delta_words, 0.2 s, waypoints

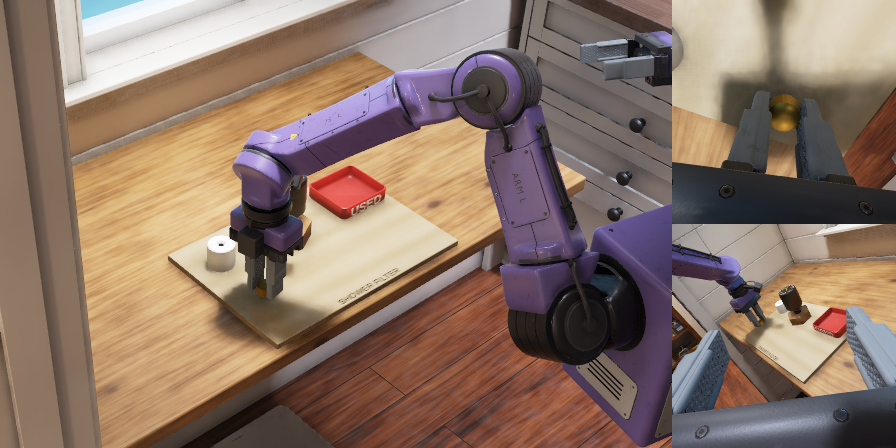R 445 806 1513, -98 10 -14, -11 26 96, 94. L -47 1049 1247, 0 100 0, 83 0 -56, 24. Base. Camera 1095, 3 60 80, 100 -5 0

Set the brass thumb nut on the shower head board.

R right 0 L down 16 near 1 tipaway 0 close 11 B500500500
